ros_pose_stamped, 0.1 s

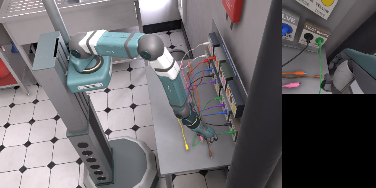R 553 -270 117, 4 6 -100, 81 -59 0, 9, tips 17 30 106, 18 64 108, 7 43 74. Camera 326 -975 1359, -4 64 -76, 99 -9 -13
pose: {position: {x: 0.5535, y: -0.2700, z: 0.1170}, orientation: {x: -0.890, y: -0.455, z: -0.030, w: 0.017}}
gripper: {position: 0.0091}
thumb: {thumb_x: 0.0173, thumb_y: 0.0298, thumb_z: 0.1064}
index: {index_x: 0.0175, index_y: 0.0643, index_z: 0.1078}
middle: {middle_x: 0.0066, middle_y: 0.0435, middle_z: 0.0737}

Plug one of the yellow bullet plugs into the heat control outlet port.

pose: {position: {x: 0.5332, y: -0.2660, z: 0.1009}, orientation: {x: -0.842, y: -0.538, z: 0.023, w: -0.035}}
gripper: {position: 0.0089}
thumb: {thumb_x: 0.0173, thumb_y: 0.0300, thumb_z: 0.1063}
index: {index_x: 0.0175, index_y: 0.0642, index_z: 0.1074}
middle: {middle_x: 0.0066, middle_y: 0.0435, middle_z: 0.0730}
